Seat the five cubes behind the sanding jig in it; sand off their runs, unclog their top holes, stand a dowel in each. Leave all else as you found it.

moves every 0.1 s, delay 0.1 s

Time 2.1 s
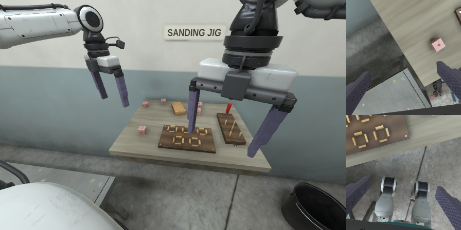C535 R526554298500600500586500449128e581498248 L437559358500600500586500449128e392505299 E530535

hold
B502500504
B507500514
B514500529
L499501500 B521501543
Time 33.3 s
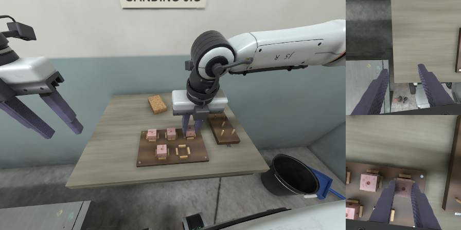C544 R514583314498598518600501507029e590512303 L429561295500600500598500521057e375516247 E488544

R500506500
hold
hold
hold
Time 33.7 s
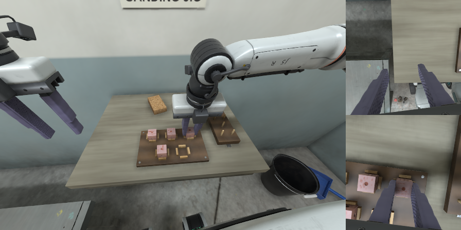C544 R514586314498598518600500508029e590513303 L429561295500600500598500521057e375516247 E488544

hold
hold
hold
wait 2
R499487505
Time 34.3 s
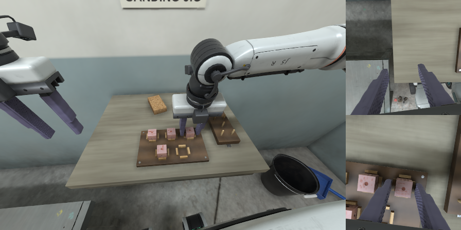C544 R514586314498598518600501507046e590513303 L429561295500600500598500521057e375516247 E488544

R498477513498500500504
R496482530496500500500e493495501
R494494545495500499507e486502507
R493500552494500499500e480505510
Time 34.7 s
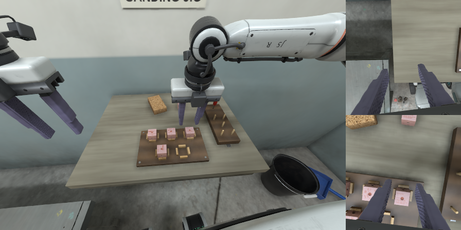C544 R513579324498599514600501507051e589512303 L429561295500600500598500521057e375516247 E488544

R493502553494500499503
R493501554495500499500
R493502552495500500500
R494501543496500500500
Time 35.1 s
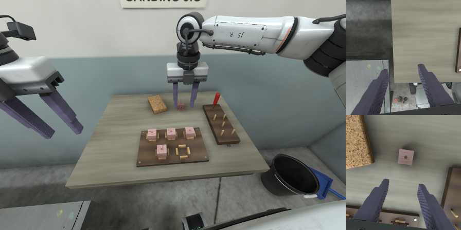C544 R510579347500600503600500507056e578514308 L429561295500600500598500521057e375516247 E488544

R496501531498500500500
R498501517
R500501506500500499500
hold
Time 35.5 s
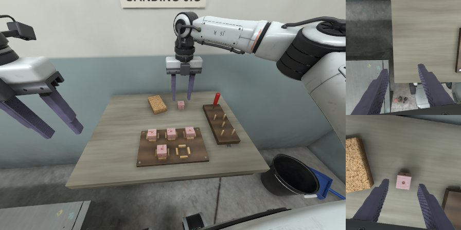C544 R508579358500600499600501507056e567517311 L429561295500600500598500521057e375516247 E488544

R499500500501500500500
hold
hold
R500510500500500500494
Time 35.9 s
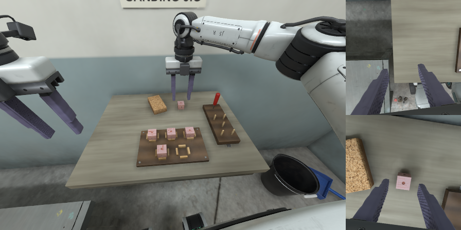C544 R508579358500600500600500507056e567517311 L429561295500600500598500521057e375516247 E488544

R500520501500500500490
R500522501
R500518500
R500512500
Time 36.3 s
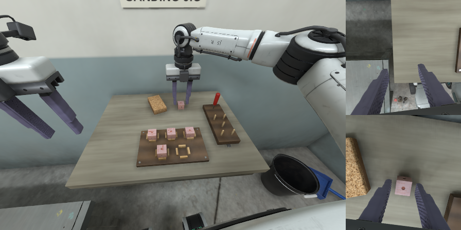C544 R508587358500600500600500507046e567520312 L429561295500600500598500521057e375516247 E488544

R500506500500500500471
R500502500
R500502500
hold
hold
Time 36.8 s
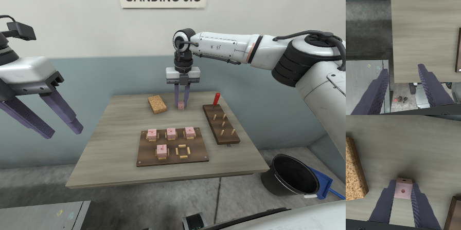C544 R508589358500600500600500507029e567522312 L429561295500600500598500521057e375516247 E488544

R500487497
R499474491
R499470476
R500476461e519482492
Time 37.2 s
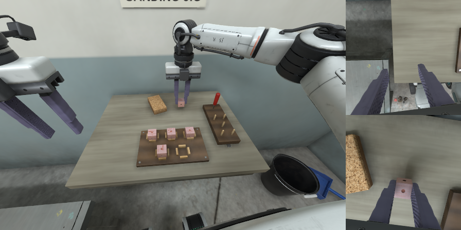C544 R508582355500600500600500507029e568519311 L429561295500600500598500521057e375516247 E488544

R499485452e521483491 L500500500
R499492447
R499495446
R499495446
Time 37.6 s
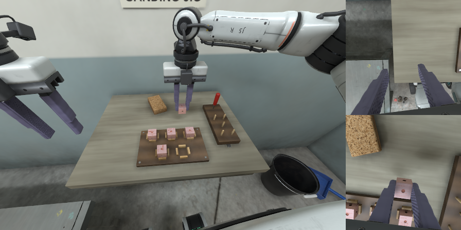C544 R508576334500600501600500507029e577513308 L429561295500600500598500521057e375516247 E488544

R498495446
R498495446
R499495445e504488494
R499497448e501488495
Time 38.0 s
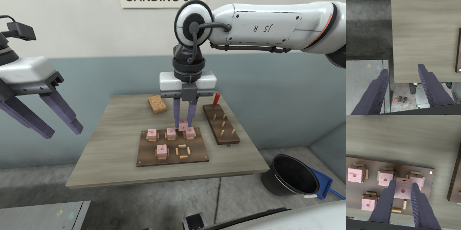C544 R507574311500600501600500507029e582510305 L429561295500600500598500521057e375516247 E488544

R499506462e498495498
R499514478
R499512491
hold
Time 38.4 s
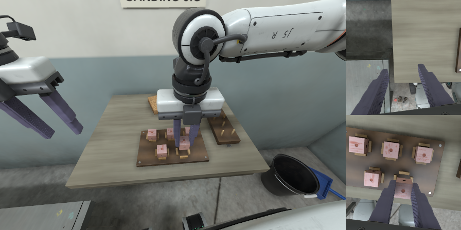C544 R507577297500600500600500507029e582507304 L429561295500600500598500521057e375516247 E488544

hold
R500500500
R500501500
R500509500500499500500
R500516501
R500516501
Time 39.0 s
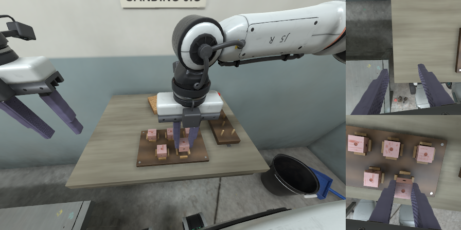C544 R507579297500600500600500508029e581508305 L429561295500600500598500521057e375516247 E488544

R500512500
R500509500
R500508500500500500517
R500505500
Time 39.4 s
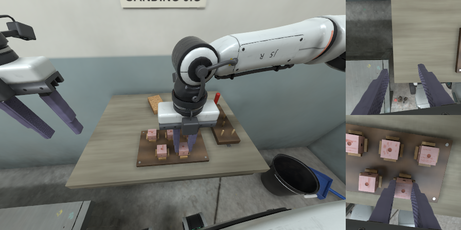C544 R507585297500600500600500508029e581511306 L429561295500600500598500521057e375516247 E488544

R500502500
hold
hold
hold
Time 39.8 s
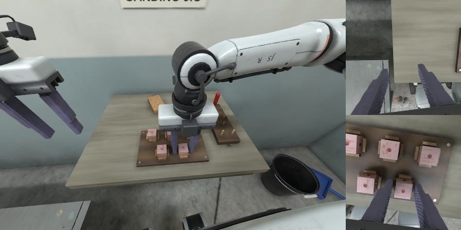C544 R507586297500600500600500508046e581512306 L429561295500600500598500521057e375516247 E488544

hold
hold
R499485504
R496473510501499500509
R488477526502496501500e492491499
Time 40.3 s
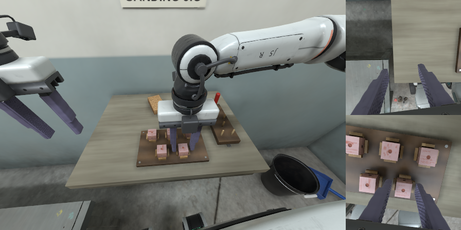C544 R506582298500600500600500508046e581511306 L429561295500600500598500521057e375516247 E488544

R481489542503493501516e485496503
R478497551504492501500
R477501552505492501508
R477503552505493501500
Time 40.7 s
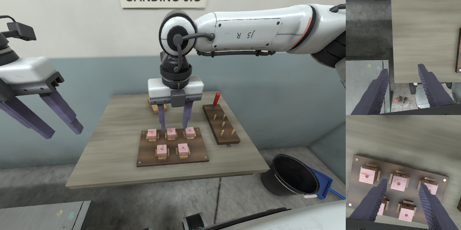C544 R498577316498600504598501518070e576509307 L429561295500600500598500521057e375516247 E488544

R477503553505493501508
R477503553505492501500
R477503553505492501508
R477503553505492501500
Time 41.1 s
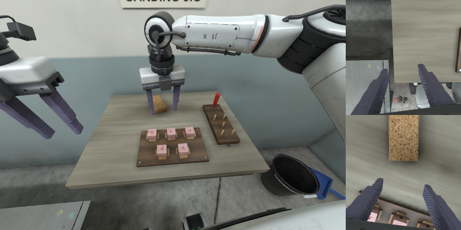C544 R488578339497599510596500529086e564514310 L429561295500600500598500521057e375516247 E488544

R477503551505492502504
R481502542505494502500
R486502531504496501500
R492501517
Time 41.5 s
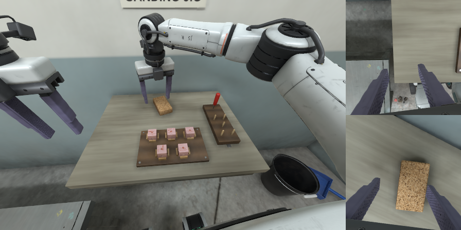C544 R480579358494599514592500539090e550518311 L429561295500600500598500521057e375516247 E488544

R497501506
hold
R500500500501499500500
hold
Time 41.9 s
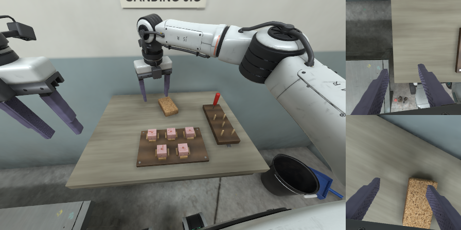C544 R478580361493599515592500540090e546519311 L429561295500600500598500521057e375516247 E488544

hold
R514500497495501498500
R528501493490501496495
R531508491489500496500
